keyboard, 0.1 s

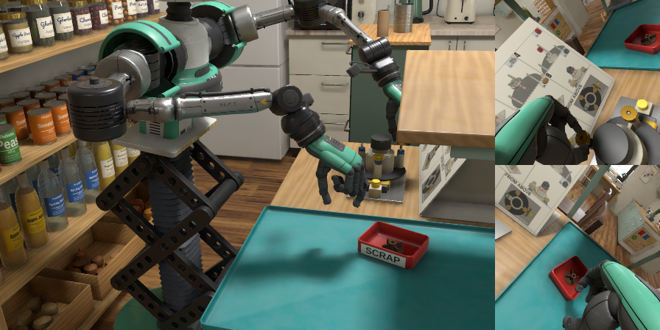R 160 455 878, 0 100 -1, 96 0 -30, 24, tips 15 19 125, 15 75 125, 6 43 74, -10 40 66, -21 39 59. L 355 446 1166, 1 100 -1, -63 1 77, 10, tips 15 -30 124, 15 -63 125, 7 -45 63, -10 -43 56, -22 -42 50. Base. Camera 558, -2 39 92, 100 5 0

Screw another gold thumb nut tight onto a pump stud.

L> d1 f2 w1 x10
